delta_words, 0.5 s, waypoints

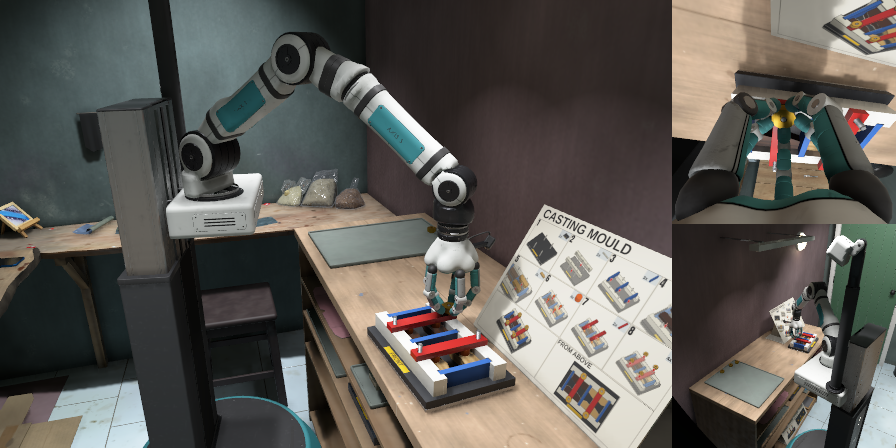R 216 499 909, 0 100 0, -45 0 -89, 24, tips 0 -20 147, 18 -8 147, 14 14 146, -12 16 146, -19 -6 147. Base. Camera 584, -1 33 94, 100 3 0

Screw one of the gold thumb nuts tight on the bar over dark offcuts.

R left 2 up 3 ccw 1 open 8t500495499i505498499m503504500r498504499l495499499 B500500500
